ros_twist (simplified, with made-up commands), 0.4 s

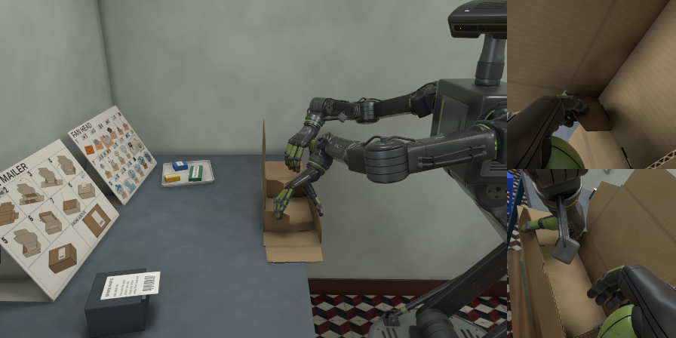R 500 -150 122, 2 12 -99, 67 74 11, 61, tips 16 8 125, 21 85 126, 4 83 125, -12 84 122, -28 84 109. L 527 75 56, -8 43 -90, -99 -10 4, 96, tips 14 14 121, 23 -113 120, 0 -112 122, -13 -108 121, -28 -104 102. Base. Camera 610 1115 605, 5 -93 -36, -100 -4 -2

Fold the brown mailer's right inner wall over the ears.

right_twist: {linear: {x: 0.051, y: -0.102, z: 0.034}, angular: {x: 0.29, y: -0.38, z: 0.28}}
right_gripper: {position: 0.032}
right_thumb: {thumb_x: -0.001, thumb_y: 0.032, thumb_z: 0.000}
right_index: {index_x: 0.000, index_y: -0.033, index_z: 0.000}
right_middle: {middle_x: 0.000, middle_y: -0.030, middle_z: 0.000}
right_ring: {ring_x: 0.000, ring_y: -0.030, ring_z: 0.000}
right_little: {little_x: 0.000, little_y: -0.030, little_z: 0.000}
left_twist: {linear: {x: 0.000, y: -0.001, z: 0.000}, angular: {x: 0.00, y: 0.00, z: 0.00}}
left_gripper: {position: 0.096}
left_thumb: {thumb_x: 0.001, thumb_y: 0.005, thumb_z: -0.002}
left_index: {index_x: 0.001, index_y: 0.002, index_z: 0.000}
left_middle: {middle_x: 0.000, middle_y: 0.002, middle_z: 0.001}
left_ring: {ring_x: 0.000, ring_y: 0.003, ring_z: 0.000}
left_little: {little_x: 0.001, little_y: 0.002, little_z: 0.003}
cmd_vel: {linear: {x: 0.000, y: 0.000}, angular: {z: 0.000}}
